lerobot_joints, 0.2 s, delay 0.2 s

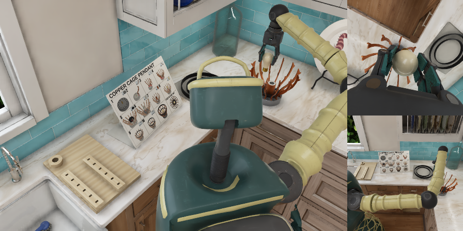R joints 118 62 76 80 -78 -103 -117, 772 -546 308, -2 1 -100, 70 71 0, 52. Torso joints 673. Base. Camera -444 258 1143, 72 -19 -66, -24 -97 1
{"j1.pos": 117.6, "j2.pos": 61.5, "j3.pos": 76.1, "j4.pos": 80.3, "j5.pos": -77.9, "j6.pos": -103.3, "j7.pos": -116.6, "grip.pos": 47, "t1.pos": 673.0, "forward.pos": 0.0, "left.pos": 0.0, "turn_left.pos": 0.0}

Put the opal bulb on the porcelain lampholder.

{"j1.pos": 111.6, "j2.pos": 61.1, "j3.pos": 75.2, "j4.pos": 70.6, "j5.pos": -81.5, "j6.pos": -98.4, "j7.pos": -146.4, "grip.pos": 44, "t1.pos": 672.6, "forward.pos": 0.0, "left.pos": 0.0, "turn_left.pos": 0.0}
